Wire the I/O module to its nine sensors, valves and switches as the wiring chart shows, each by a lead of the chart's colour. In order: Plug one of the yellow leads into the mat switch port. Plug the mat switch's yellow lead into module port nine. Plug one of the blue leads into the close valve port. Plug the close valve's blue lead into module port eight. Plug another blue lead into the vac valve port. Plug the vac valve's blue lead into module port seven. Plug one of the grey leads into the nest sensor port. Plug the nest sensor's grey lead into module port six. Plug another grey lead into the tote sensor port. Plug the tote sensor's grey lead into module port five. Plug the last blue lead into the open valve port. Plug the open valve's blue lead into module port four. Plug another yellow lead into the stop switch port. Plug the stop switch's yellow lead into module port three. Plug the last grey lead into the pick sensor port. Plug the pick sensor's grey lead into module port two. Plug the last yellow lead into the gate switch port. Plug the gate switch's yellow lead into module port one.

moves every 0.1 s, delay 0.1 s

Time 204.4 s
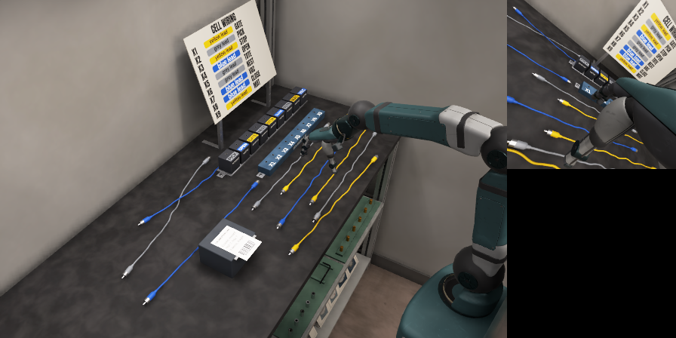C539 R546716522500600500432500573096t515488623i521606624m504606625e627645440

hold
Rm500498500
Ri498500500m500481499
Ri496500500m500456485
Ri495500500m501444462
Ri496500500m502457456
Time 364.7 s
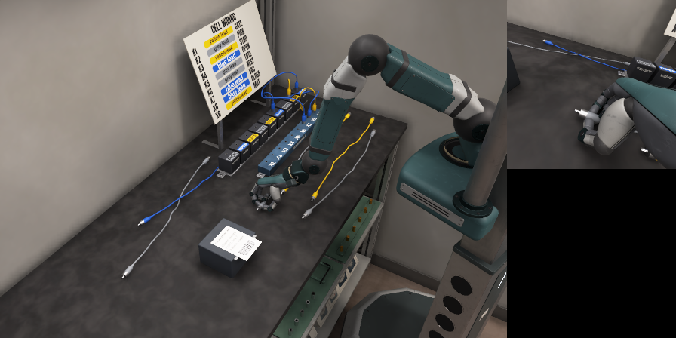C539 R502755514470588464423500564001t519533606i519555607m507543570e569625513

R501474500t499505497i501492496m500500497
R500487500m500500497
Rm500500497
Ri502491495m500500497
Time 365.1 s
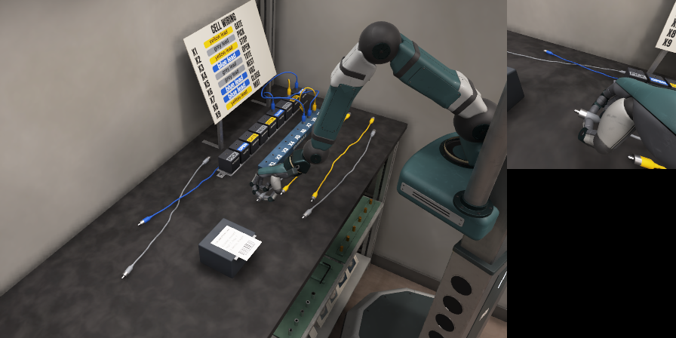C539 R503747514470588464423500564002t519533607i518556608m507543566e573619513

hold
hold
Rm500501499
hold
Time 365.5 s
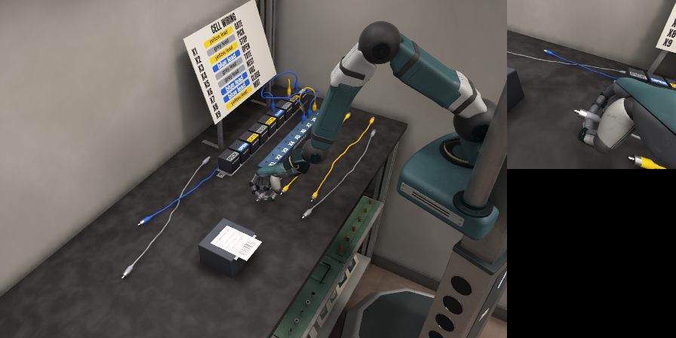C539 R502747514470588464423500564002t519533607i519556608m507543564e573619513

hold
R502495501
R506475509500502500500
R511453517500504500500
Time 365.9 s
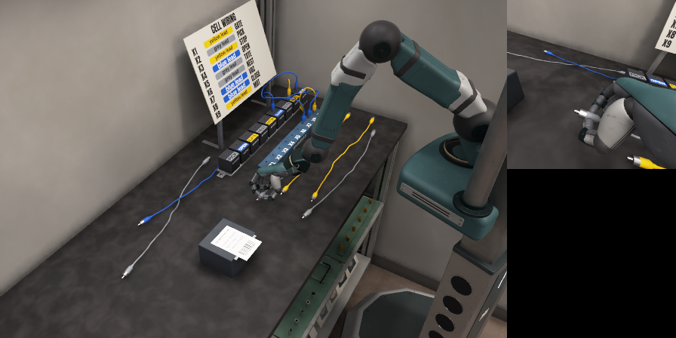C539 R503742515470588464424500565002t519533607i519556608m507544563e576616513

R516442524502504500500t499506496i501490495m500501499
R519444528504503500500t500508495i502488493
R521451534507501500500t500510494i503487492
R524457540511499499500t500511493i503485491
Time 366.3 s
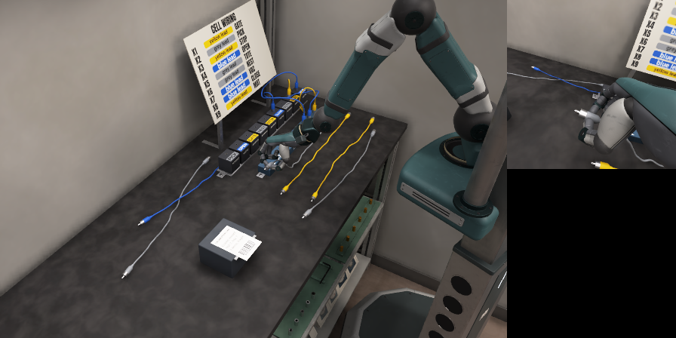C539 R511719527467590471427496568002t519533606i519556608m507545563e594599515

R527461544513498499500t500513492i503484490
R529464547515498499500t501514491i504483488
R529467548516498498500
R529467549516498496500
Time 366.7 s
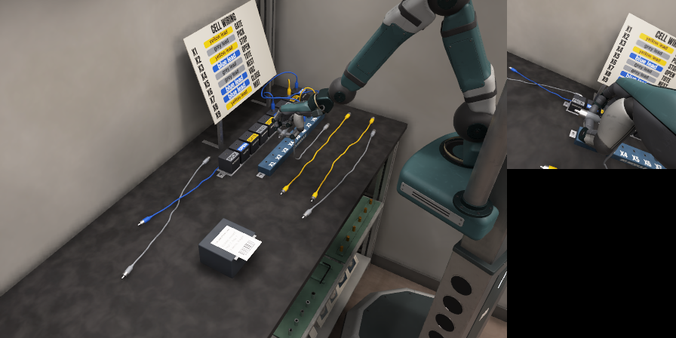C539 R522703547469594489425482564002t519534606i519556608m507545562e611590516

R529467549516499495500
R529466549516499495500
R529466549516499495500
R529467549516499494500
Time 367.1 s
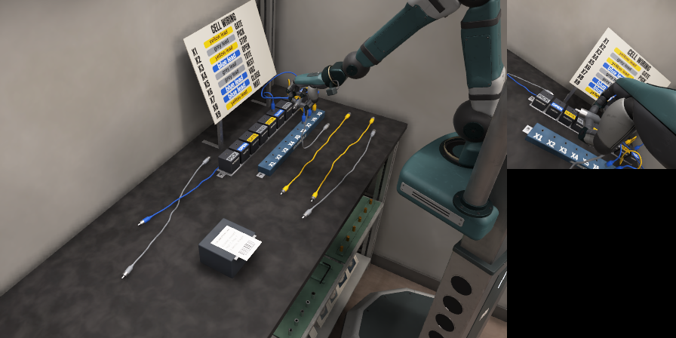C539 R534689567475596511422474557002t519534606i519556608m507545562e625585514

R529467550516499493500
R529467550516499492500
R530467550516500491500
R530467550516500491500
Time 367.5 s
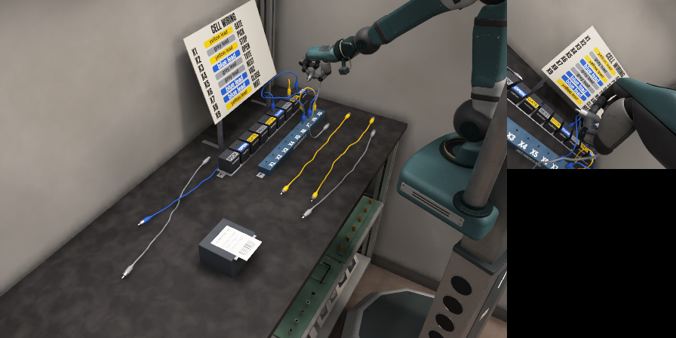C539 R546675588485593532419470550002t519534606i519556608m507545562e633584511

R530467550515500490500
R530468550515500489500
R529467550515499488500
R528469547513499489500
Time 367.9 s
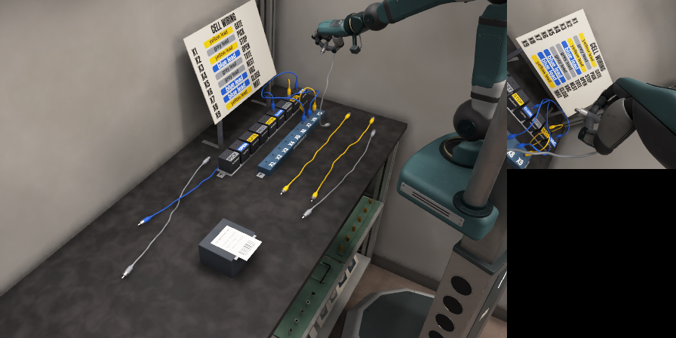C539 R558661609498586552414472542002t519534606i519556608m507545562e636584511

R519481530509500493500
R509493513
hold
R501500501t499510494i503486492
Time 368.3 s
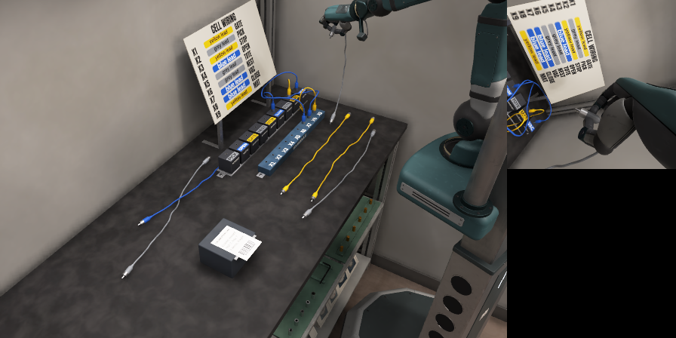C539 R563656617503581558412475540002t519534606i519556608m507545562e636584512

Rt498506496i502490494m500500499
Rt498504497i502491495
hold
Rm500500501
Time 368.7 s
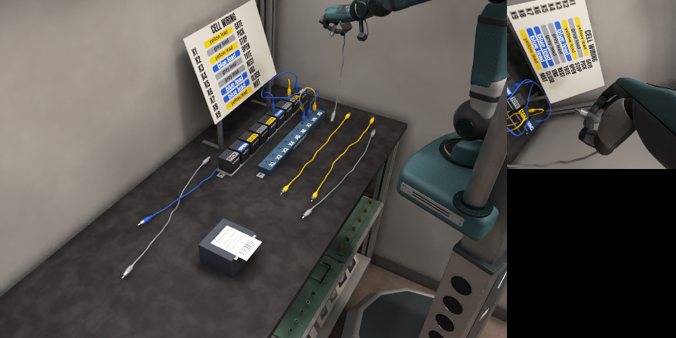C539 R563656617503581558412474540002t518534606i519556608m507545562e636584512

R501500501
hold
hold
hold
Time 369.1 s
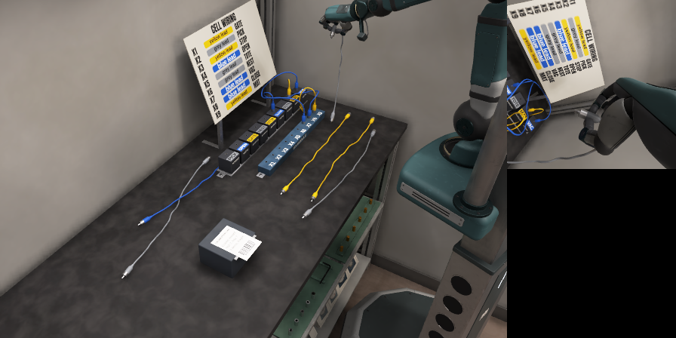C539 R563656617503581558412474540002t518534606i519556608m507545563e636584512

hold
hold
R502476498499500499500
R504451496498500498500
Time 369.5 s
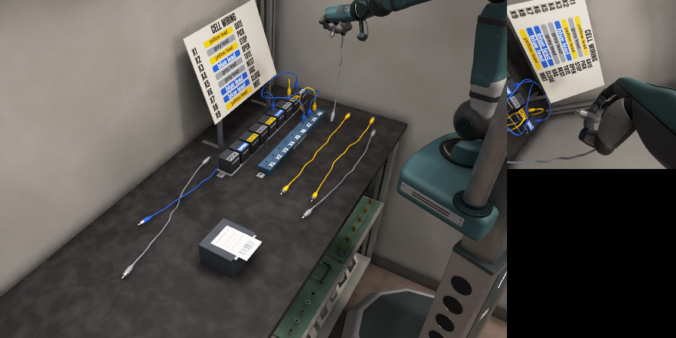C539 R563652617504582558412475540002t518534606i519556608m507545563e637584510

R509440490496501498500t499505496i501489494
R513441487494501497500t499504497i501490495
R516443485493501495500t500505496i502489494
R518449482492501494500t500507496i503488493
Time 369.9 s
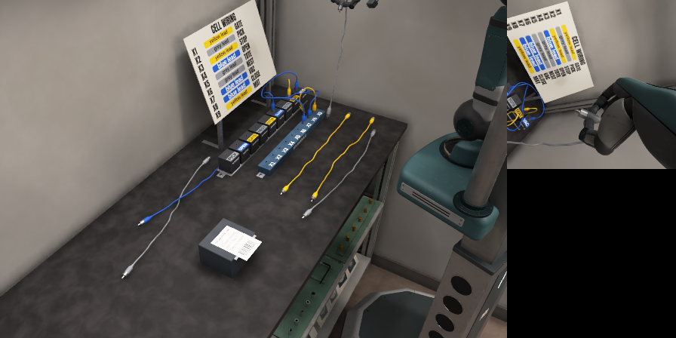C539 R568627612508585552411483543002t518534606i519556608m507545563e642583503

R519468481492501494500t500509495i502486491
R519488481492501494500t500510494i502485490
R519499482491501494500t501512493i504483489
R519500482491502494500t501514492i504482488
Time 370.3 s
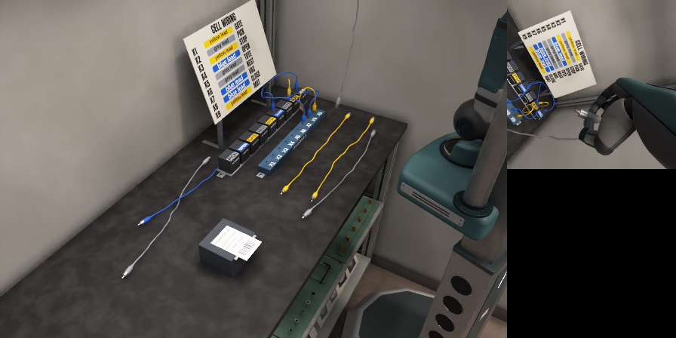C539 R577619603516590541411495545002t518534606i519556608m507545563e645583499

R519500482492502495500
R519500481492501495500i504483488
R518500482492501494500
R517500483492502495500
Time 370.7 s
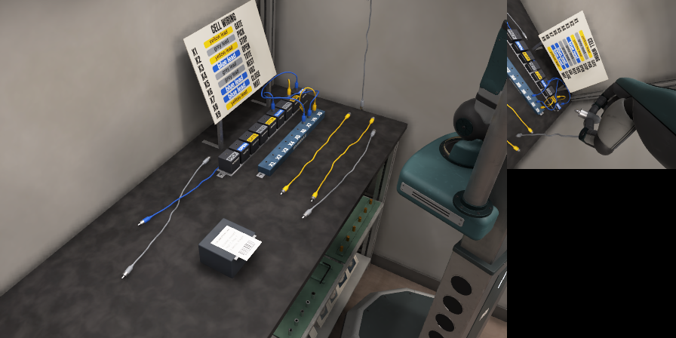C539 R585619594524592530412507547002t518534606i519556608m507545563e647584495

R515500487493502496500
R511500490495501496500
R506500495497500498500t500512493i503484490
R501503500t500508495i503488492m500500499
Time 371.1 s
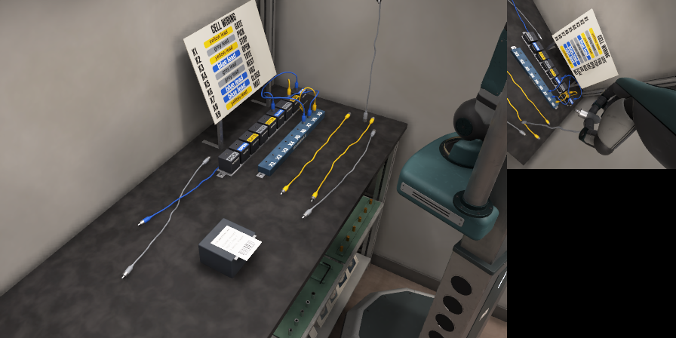C539 R590619589528593523413515547002t518534606i519556608m507545563e648584494

R489521511502497500500t499504497i502491495
R476541521505493500500
R469552527506492500500t499505497i502490494
R468553527507492500500t500507496i502488493m500500501
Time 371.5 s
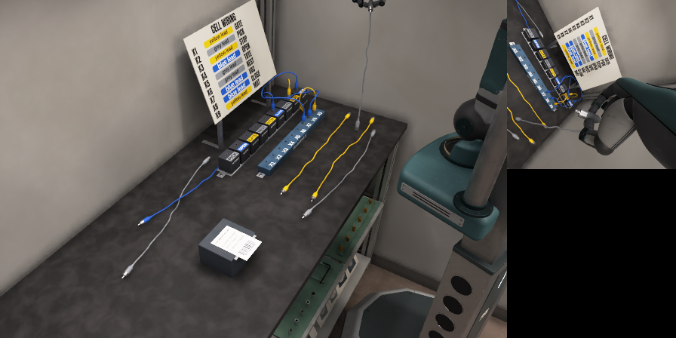C539 R581634597527592530410513541002t518534606i519556608m507545562e644583499

R468552526508492501500t500509495i502486491
R468552525508492501500t501511494i504485490
R466553522509491501500t501512493i504484489
R462553518510490501500t501514492i504482488
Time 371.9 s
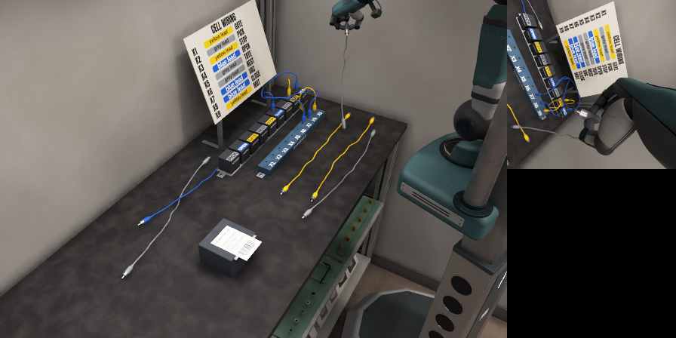C539 R570653607523589540406509533002t518534606i519556608m507545563e638583508

R458551510511488501500
R455550502512486501500
R452547495513485502500i504483488
R449545489514484502500
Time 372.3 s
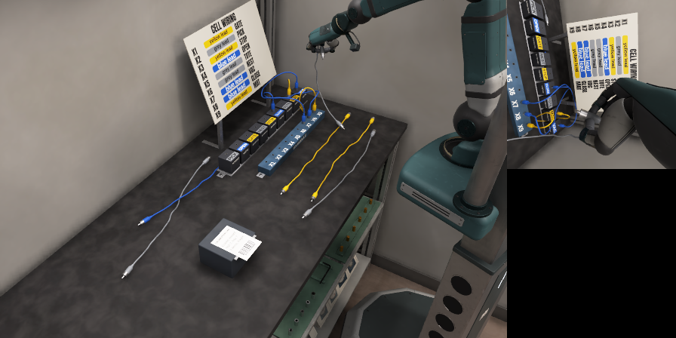C539 R549677611511580559401504514002t517534606i519556608m507545563e624587523

R449544486514484502500
R448544486514485502500
R448544486514485503500
R448544486514486503500
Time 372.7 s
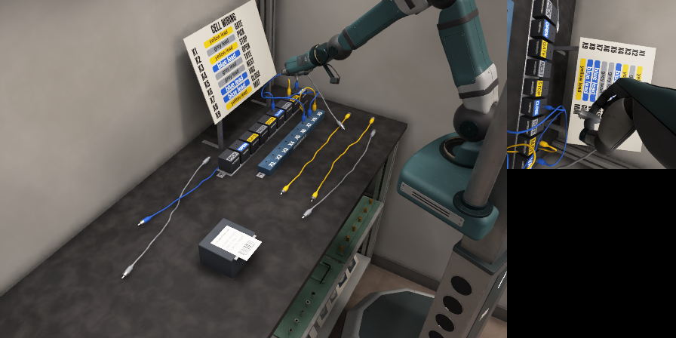C539 R528695607494567574400501492002t517534606i519556608m507545563e608596532

R449544486514487503500
R452543487513488503500
R457541490512490503500
R464539494510493503500
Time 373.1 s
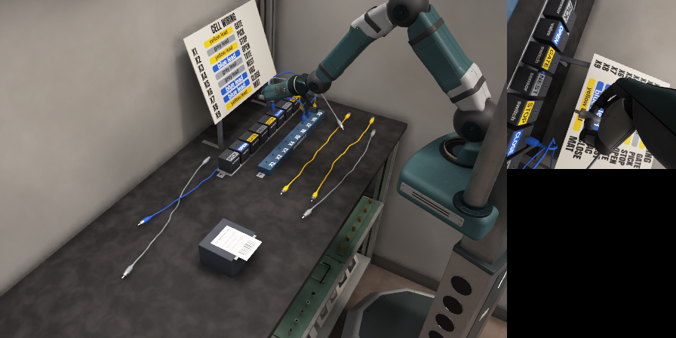C539 R507712604479552583403501475002t517534606i519556608m507545563e590611539

R475536499506496502500
R483532503504498502500
R489529507
R494526508
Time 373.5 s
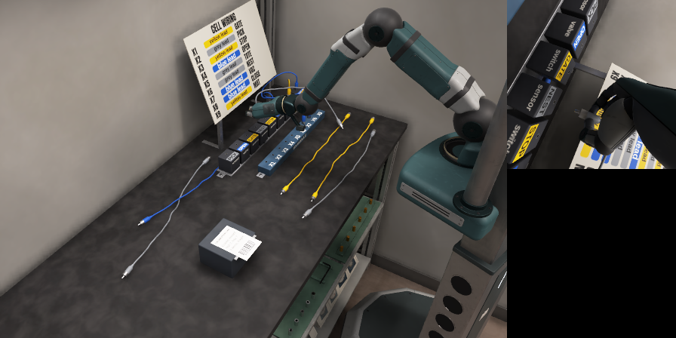C539 R500725605475546585404500472002t517534606i519556608m507545563e582622543

R497516505500500500500
Rt501512493i503484490
R500499499500500500500t501508495i503488492m500500499
Rt500504497i502491495
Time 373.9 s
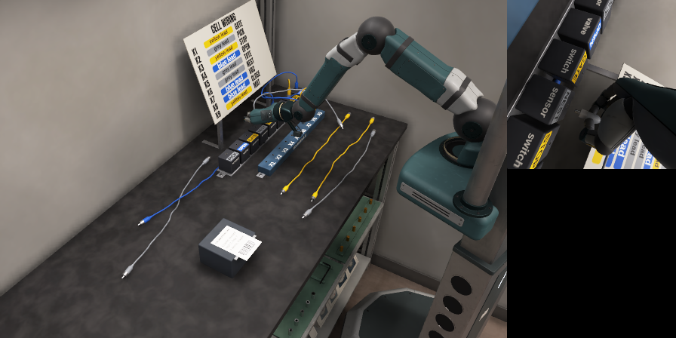C539 R499730607475545586404500472002t518534606i519556608m507545563e579629545

R500500500
hold
R499502501
R497504502
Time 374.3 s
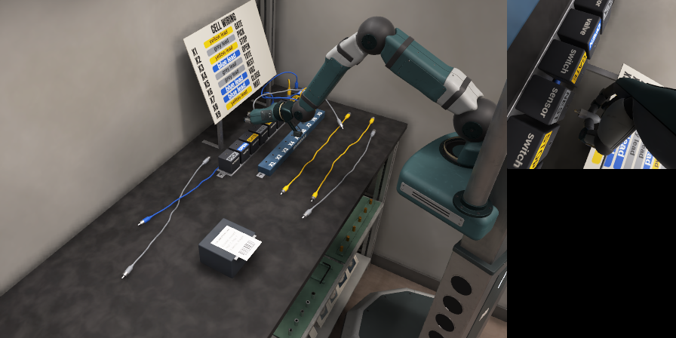C539 R498731607475545586404500472002t518534606i520556608m507545562e579629545

R496507503
R496508503
R497507502
R500507500
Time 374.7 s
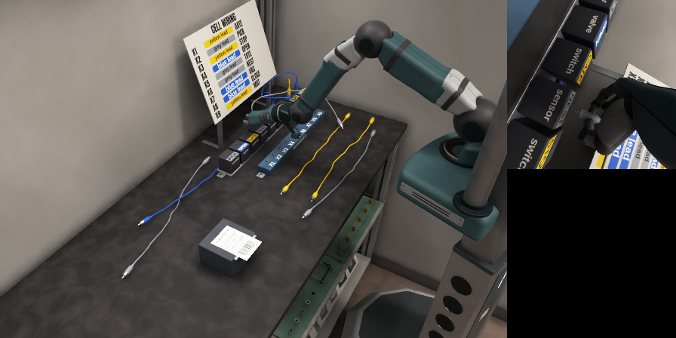C539 R497734608475546586404500472002t518534606i520556608m507545562e577633546

R501505499
Rt500505497i501490494m500500501
R501502499t500507496i501488493
R502502498t501509495i501486491
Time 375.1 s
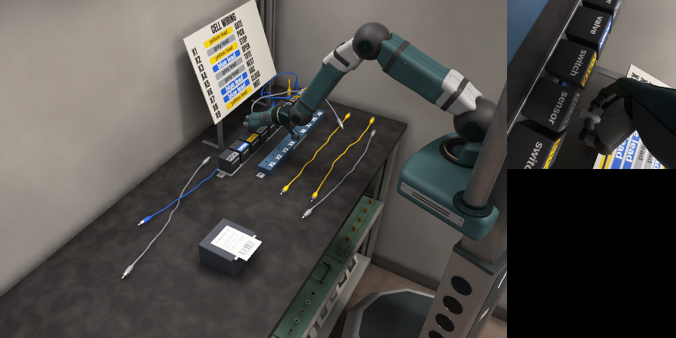C539 R497735608475545586404500472002t518534606i521556608m507545563e577633546

R503502497t501511494i501485490
R503501498t501512493i503484489
R503502498t502514492i504482488
hold
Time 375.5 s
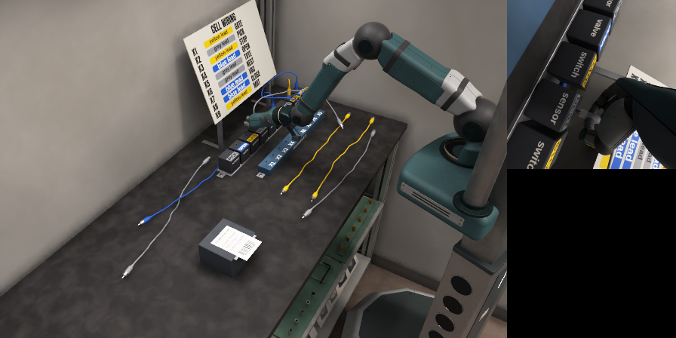C539 R498735607475545586404500472002t518534606i519556608m507545563e577633546

hold
Rt501514492i504483488
hold
hold
R502501499
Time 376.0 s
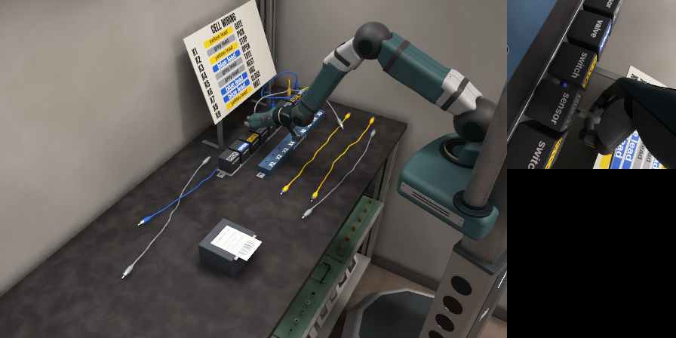C539 R498735607475545586404500472002t518534606i519556608m507545563e577633546

R503502499
R502506499
R502510500
R502513499
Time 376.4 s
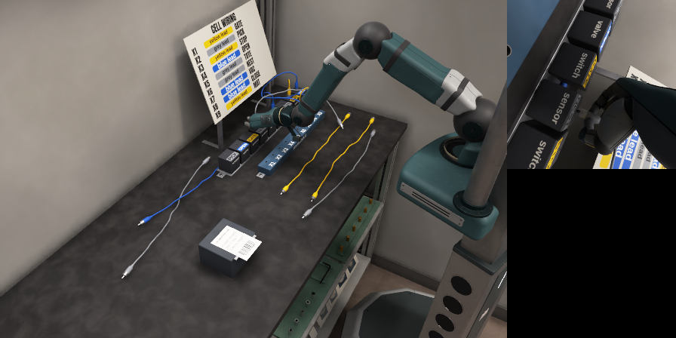C539 R498735607475545586404499472002t518534606i519556608m507545563e577633546

R502514499
R502512499
hold
R501503500
